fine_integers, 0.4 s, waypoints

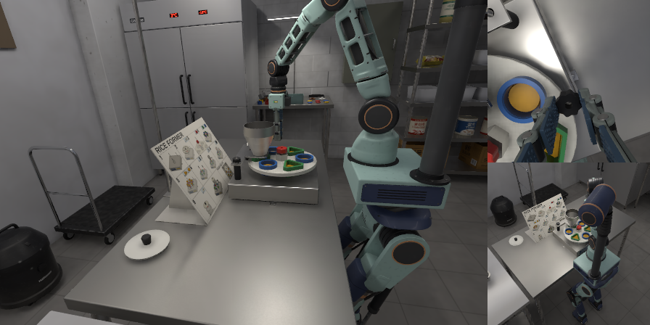R 356 -262 175, 0 0 -100, -15 -99 0, 29. Base. Camera 257 839 502, 22 -90 -38, -98 -21 -6
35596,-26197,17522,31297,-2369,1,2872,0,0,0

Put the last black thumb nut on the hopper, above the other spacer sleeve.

43604,-23257,19001,31292,2297,89,0,-12,-16,-1
